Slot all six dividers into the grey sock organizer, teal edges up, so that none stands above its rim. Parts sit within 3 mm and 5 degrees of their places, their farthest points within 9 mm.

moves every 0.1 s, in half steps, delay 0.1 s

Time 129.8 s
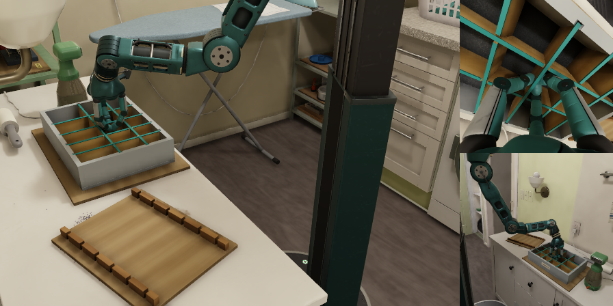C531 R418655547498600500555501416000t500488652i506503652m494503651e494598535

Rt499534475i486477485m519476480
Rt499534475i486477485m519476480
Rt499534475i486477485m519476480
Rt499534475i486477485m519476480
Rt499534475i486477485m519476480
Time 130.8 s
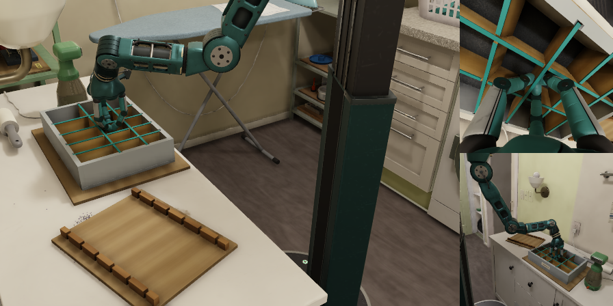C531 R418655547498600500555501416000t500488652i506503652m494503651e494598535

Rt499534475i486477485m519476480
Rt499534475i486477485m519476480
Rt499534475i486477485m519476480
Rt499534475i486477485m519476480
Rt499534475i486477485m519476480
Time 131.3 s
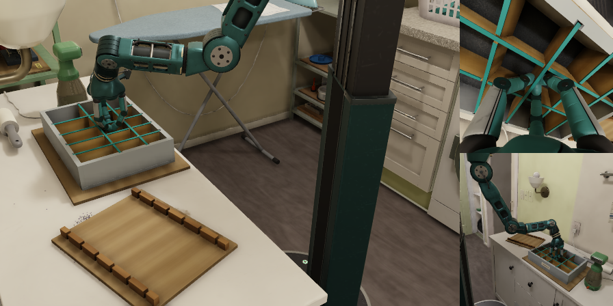C531 R418655547498600500555501416000t500488652i506503652m494503651e494598535

Rt499534475i486477485m519476480
Rt499534475i486477485m519476480
Rt499534475i486477485m519476480
Rt499534475i486477485m519476480
Rt499534475i486477485m519476480
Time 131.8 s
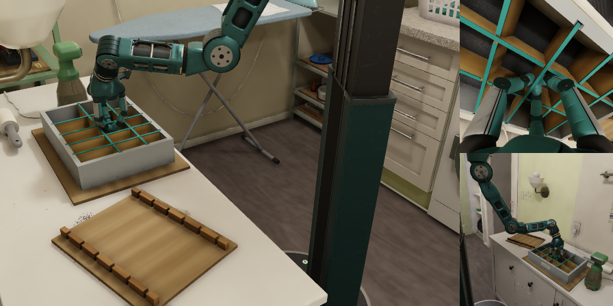C531 R418655547498600500555501416000t500488652i506503652m494503651e494598535

Rt499534475i486477485m519476480
Rt499534475i486477485m519476480
Rt499534475i486477485m519476480
Rt499534475i486477485m519476480
Rt499534475i486477485m519476480
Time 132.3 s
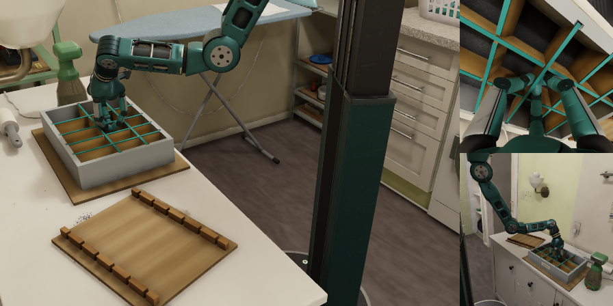C531 R418655547498600500555501416000t500488652i506503652m494503651e494598535

Rt499534475i486477485m519476480
Rt499534475i486477485m519476480
Rt499534475i486477485m519476480
Rt499531478i485479485m520478480
Rt500517490i492492494m510490492
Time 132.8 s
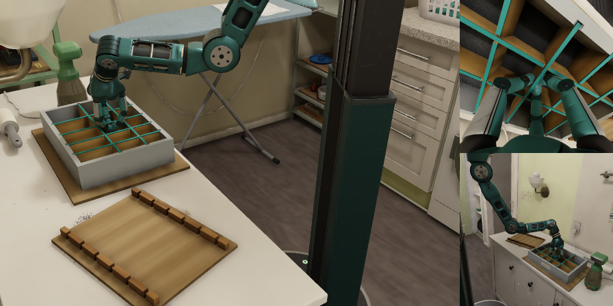C531 R418655547498600500555501416000t500488652i506503652m494503651e494598535

Rt500499500i500500501m500500501
Ri501500500m499500500
Rt500499500i501501500m499501500
Rt500499499i501501499m498501499
Rt500498499i503501499m497502499
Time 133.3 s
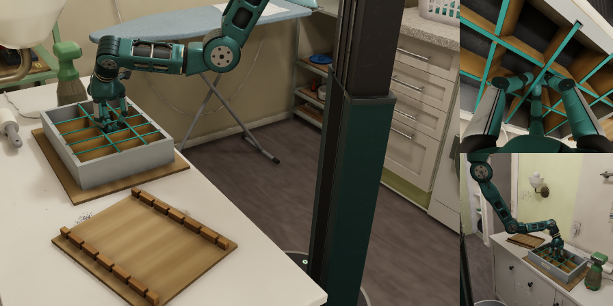C531 R418656547498600500555501416005t500485653i508505652m492504651e494598535

Rt500491500i512507500m489506501
Rt500485500i519511500m482511501
Rt500485500i526515500m475514501
Rt500492500i530517502m471516503
Rt500498500i532519505m468518505
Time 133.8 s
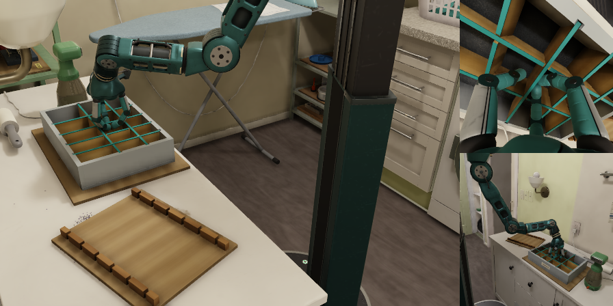C531 R417654547497600500555502416027t500469652i515509646m485509647e494598535

Ri530517505m471517505
Ri527516505m473515505
Ri527516506m473515506
R503516499i528516506m472516506
R504512499i529517506m471517506
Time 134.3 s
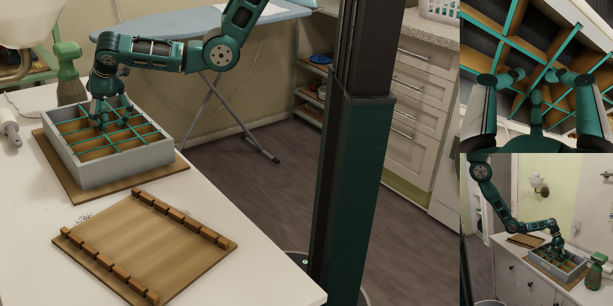C531 R417653548497600500555501416039t500469652i523513648m478513648e494597536

R504508499i529517506m471517506
R505504498i529517506m471517506
R505492498500500500500m472516505
R508478496500500506500i528516505
R512456496502500520500m473516503
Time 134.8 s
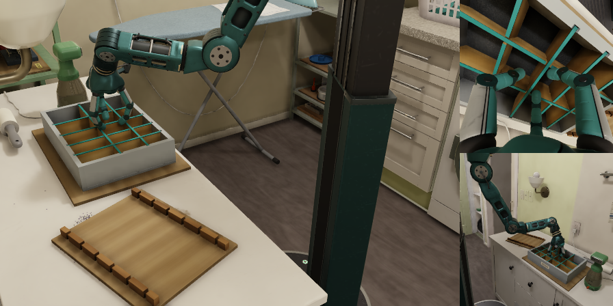C531 R418651548497600500554502416044t500469652i526515652m473516652e495599535

R520430496504498533500
R532428498503500539500i499500499m505497499
R530426498504500544500i481489498m520488498
R522434497503500541500i478487497m522487497
R516446497504500533500i485491498m514492498
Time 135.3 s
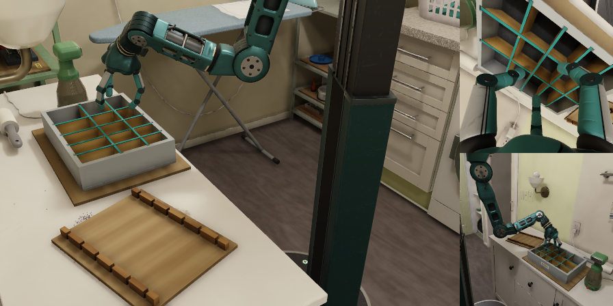C531 R423631547462593503550523417056t500469652i535520654m466519654e515605536

R513460498502500524500
R510474497501500515500i497498499
R506486500501500509500
R502494501
hold
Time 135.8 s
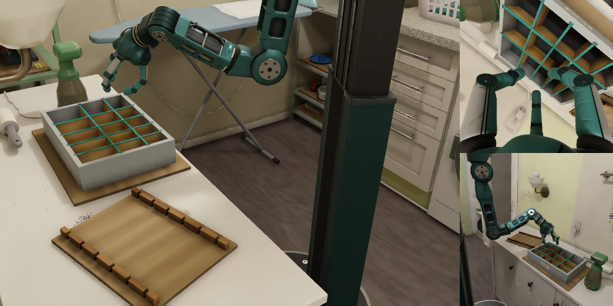C531 R425625547450586505546531417046t500469652i527516652m473516653e522606536

hold
hold
hold
hold
hold
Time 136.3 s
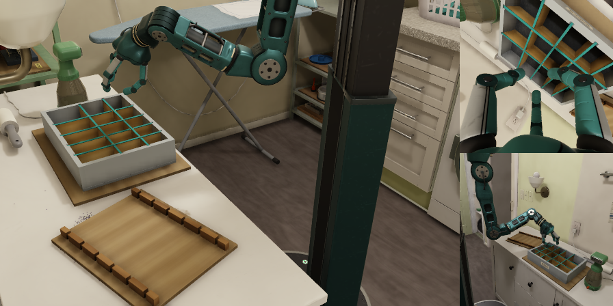C531 R425625547450587505546531417046t500469652i527516652m473516653e522606536

hold
hold
hold
hold
hold
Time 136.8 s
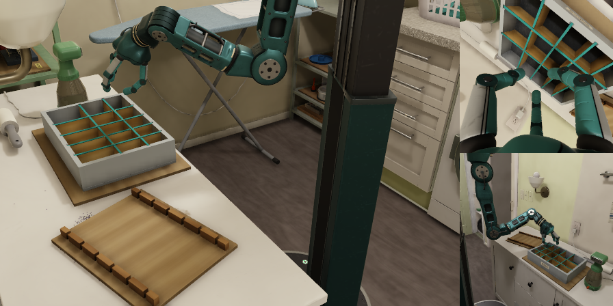C531 R425625547450587505546531417046t500469652i527516652m473516653e522606536

hold
hold
hold
hold
hold
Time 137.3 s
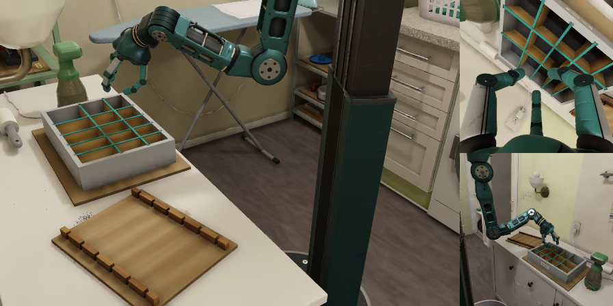C531 R425625547450587505546531417046t500469652i527516652m473516653e522606536

hold
hold
hold
hold
hold
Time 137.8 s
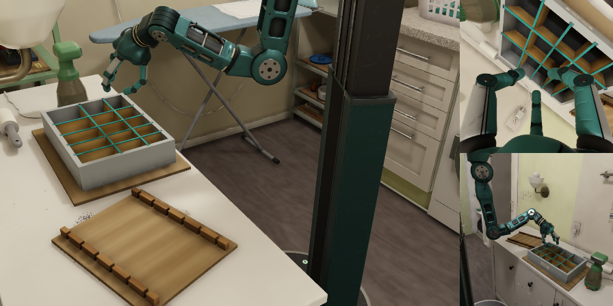C531 R425625547450587505546531417046t500469652i527516652m473516653e522606536

hold
hold
hold
hold
hold
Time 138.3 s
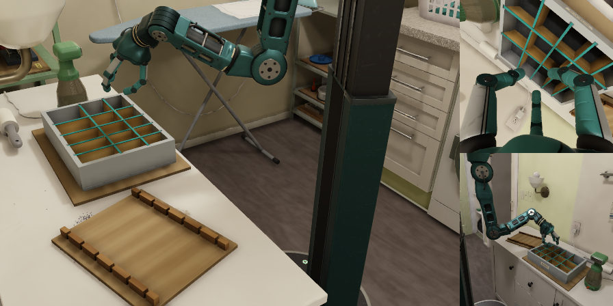C531 R425625547450587505546531417046t500469652i527516652m473516653e522606536

hold
hold
hold
hold
hold
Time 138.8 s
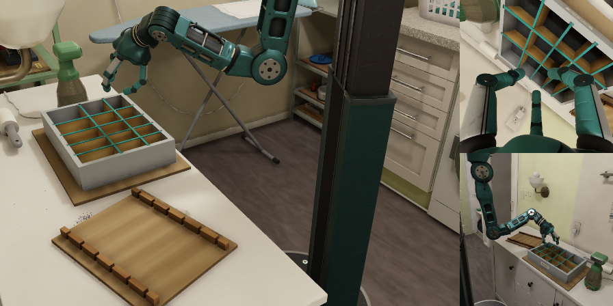C531 R425625547450587505546531417046t500469652i527516652m473516653e522606536

hold
hold
hold
hold
hold
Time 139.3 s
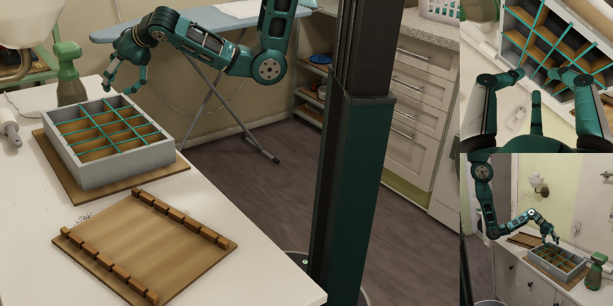C531 R425625547450587505546531417046t500469652i527516652m473516653e522606536

hold
hold
hold
hold
hold
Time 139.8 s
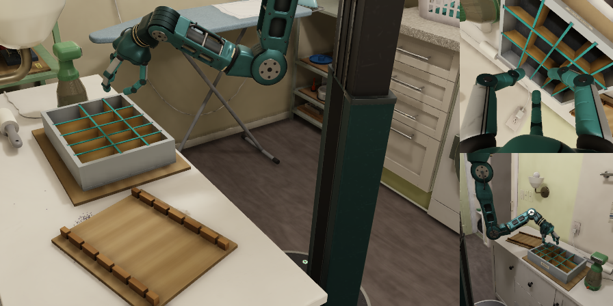C531 R425625547450587505546531417046t500469652i527516652m473516653e522606536

hold
hold
hold
hold
hold
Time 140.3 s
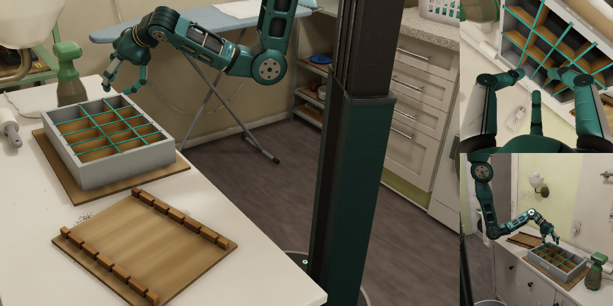C531 R425625547450587505546531417046t500469652i527516652m473516653e522606536

hold
hold
hold
hold
hold
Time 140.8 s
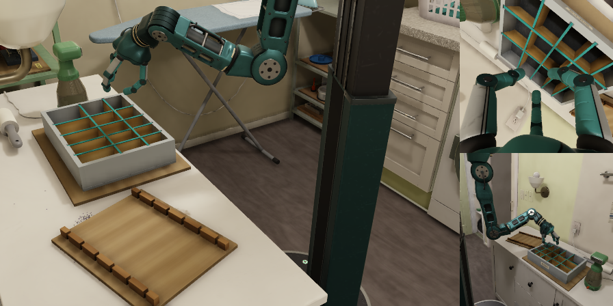C531 R425625547450587505546531417046t500469652i527516652m473516653e522606536

hold
hold
hold
hold
hold
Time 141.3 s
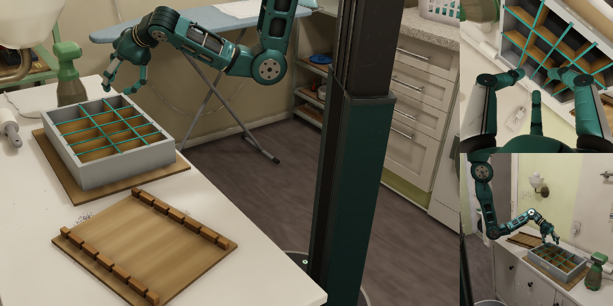C531 R425625547450587505546531417046t500469652i527516652m473516653e522606536

hold
hold
hold
hold
hold
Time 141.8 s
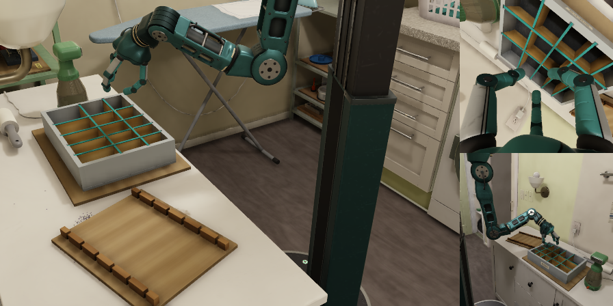C531 R425625547450587505546531417046t500469652i527516652m473516653e522606536

hold
hold
hold
hold
hold
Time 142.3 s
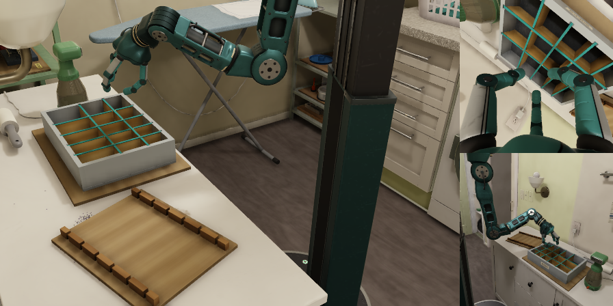C531 R425625547450587505546531417046t500469652i527516652m473516653e522606536

hold
hold
hold
hold
hold
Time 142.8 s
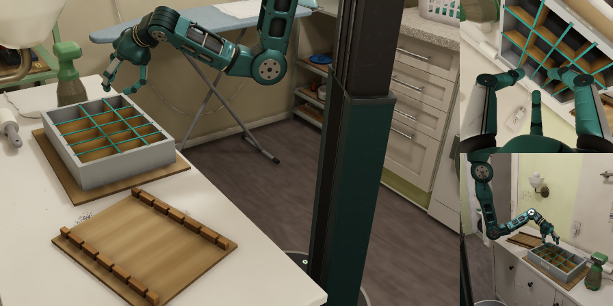C531 R425625547450587505546531417046t500469652i527516652m473516653e522606536

hold
hold
hold
hold
hold
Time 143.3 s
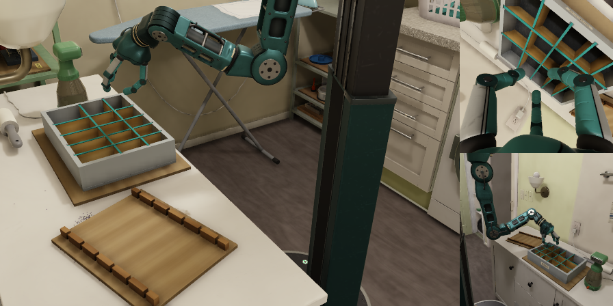C531 R425625547450587505546531417046t500469652i527516652m473516653e522606536

hold
hold
hold
hold
hold
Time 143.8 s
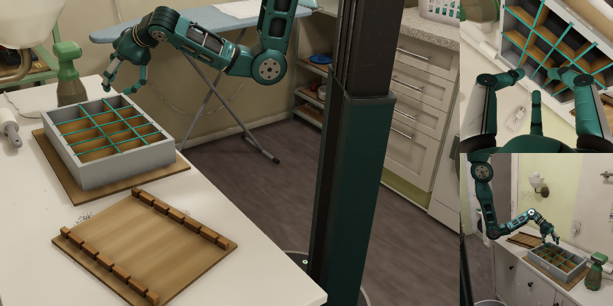C531 R425625547450587505546531417046t500469652i527516652m473516653e522606536

hold
hold
hold
hold
hold
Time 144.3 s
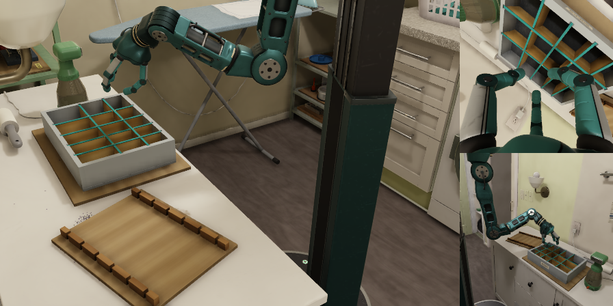C531 R425625547450587505546531417046t500469652i527516652m473516653e522606536

hold
hold
hold
hold
hold
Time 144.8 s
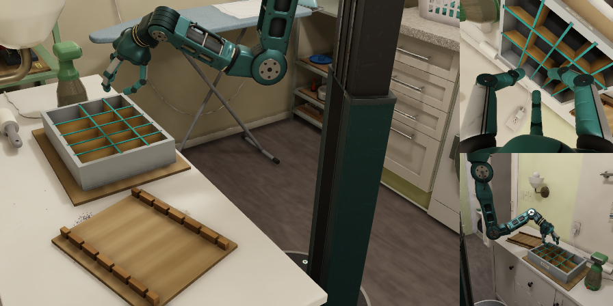C531 R425625547450587505546531417046t500469652i527516652m473516653e522606536

hold
hold
hold
hold
hold
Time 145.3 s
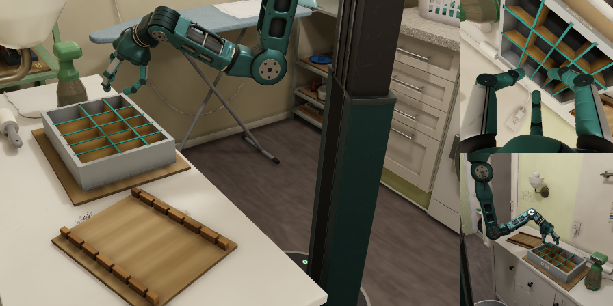C531 R425625547450587505546531417046t500469652i527516652m473516653e522606536

hold
hold
hold
hold
hold
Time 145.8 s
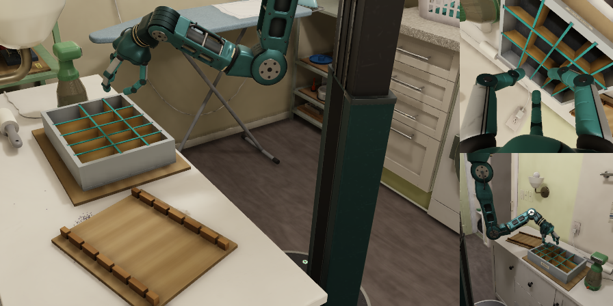C531 R425625547450587505546531417046t500469652i527516652m473516653e522606536

hold
hold
hold
hold
hold
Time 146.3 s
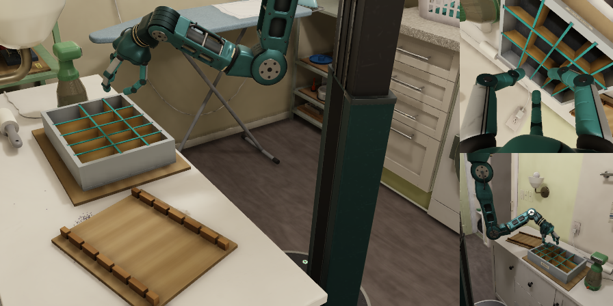C531 R425625547450587505546531417046t500469652i527516652m473516653e522606536

hold
hold
hold
hold
hold
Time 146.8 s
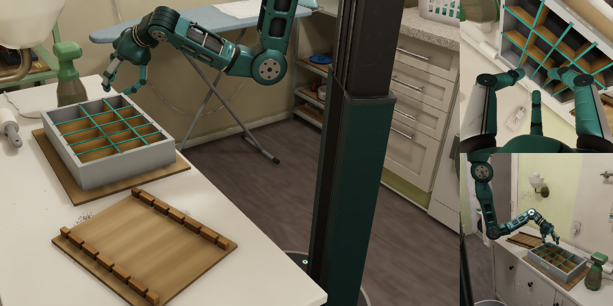C531 R425625547450587505546531417046t500469652i527516652m473516653e522606536

hold
hold
hold
hold
hold
